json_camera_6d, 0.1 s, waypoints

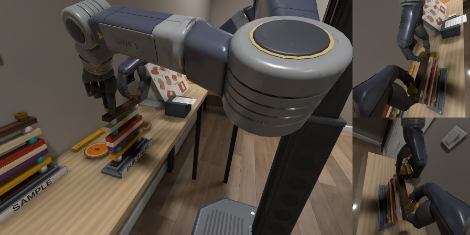R -140 -77 602, -2 90 44, -84 22 -49, 19, tips 15 31 124, 24 64 125, 6 65 125, -10 41 57, -22 42 51. L -182 -27 501, -2 89 45, 41 41 -81, 18, tips 16 -31 124, 24 -63 125, 6 -65 125, -10 -41 57, -21 -41 52. Base. Camera 412, 2 -90 -44
{"right": {"position": [-0.140, -0.077, 0.602], "rotation": [0.536, 0.379, -0.754, -0.844, 0.223, -0.488], "gripper": 0.019, "thumb": [0.015, 0.031, 0.124], "index": [0.024, 0.064, 0.125], "middle": [0.006, 0.065, 0.125], "ring": [-0.010, 0.041, 0.057], "little": [-0.022, 0.042, 0.051]}, "left": {"position": [-0.182, -0.027, 0.501], "rotation": [0.913, -0.166, 0.372, 0.407, 0.415, -0.814], "gripper": 0.018, "thumb": [0.016, -0.031, 0.124], "index": [0.024, -0.063, 0.125], "middle": [0.006, -0.065, 0.125], "ring": [-0.010, -0.041, 0.057], "little": [-0.021, -0.041, 0.052]}, "base": [0.000, 0.000, 0.000]}

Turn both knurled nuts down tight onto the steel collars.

{"right": {"position": [-0.141, -0.078, 0.602], "rotation": [0.138, 0.443, -0.886, -0.990, 0.048, -0.130], "gripper": 0.005, "thumb": [0.016, 0.042, 0.121], "index": [0.023, 0.058, 0.123], "middle": [0.006, 0.058, 0.123], "ring": [-0.011, 0.043, 0.056], "little": [-0.021, 0.041, 0.052]}, "left": {"position": [-0.182, -0.028, 0.501], "rotation": [0.999, 0.031, -0.023, -0.035, 0.445, -0.895], "gripper": 0.004, "thumb": [0.016, -0.041, 0.121], "index": [0.023, -0.058, 0.124], "middle": [0.006, -0.058, 0.123], "ring": [-0.010, -0.041, 0.057], "little": [-0.021, -0.041, 0.051]}, "base": [0.000, 0.000, 0.000]}
